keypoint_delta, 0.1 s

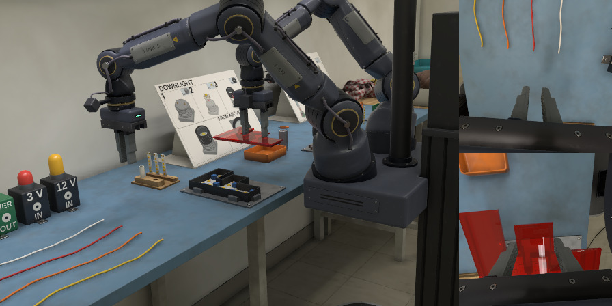R 56 343 1442, 1 100 1, 79 -1 -62, 57. L -262 324 1159, 1 100 0, -78 1 63, 18. Base. Camera 486, -2 27 96, 100 6 0

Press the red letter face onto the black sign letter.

R469501457507499494490500505 L500500500 B500500500
